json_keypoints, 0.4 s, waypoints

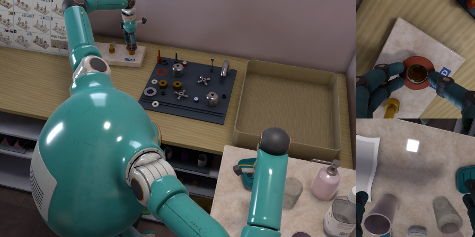R 303 -382 255, 0 1 -100, 50 87 0, 126, tips 0 -75 146, 12 74 147, -12 74 147. L 401 654 79, 0 0 -100, -17 -98 0, 32, tips 0 25 145, 12 -24 146, -12 -23 147. Base. Camera -198 -763 1187, 36 58 -73, 86 -51 1
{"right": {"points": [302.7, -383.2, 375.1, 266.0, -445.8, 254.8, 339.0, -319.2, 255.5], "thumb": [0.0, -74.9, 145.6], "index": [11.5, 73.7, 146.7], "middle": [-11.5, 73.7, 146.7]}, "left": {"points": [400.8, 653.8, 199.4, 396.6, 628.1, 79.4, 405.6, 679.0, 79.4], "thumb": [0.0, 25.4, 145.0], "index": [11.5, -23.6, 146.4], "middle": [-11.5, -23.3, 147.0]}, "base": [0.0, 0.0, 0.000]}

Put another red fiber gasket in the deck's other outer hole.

{"right": {"index": [11.5, 73.6, 146.8], "middle": [-11.5, 73.6, 146.8]}, "left": {"points": [399.8, 653.2, 195.4, 396.9, 635.1, 75.4, 403.2, 670.9, 75.4], "thumb": [0.0, 16.3, 142.4], "index": [11.5, -17.6, 144.9], "middle": [-11.5, -16.4, 145.3]}, "base": [-0.1, 0.0, 0.000]}
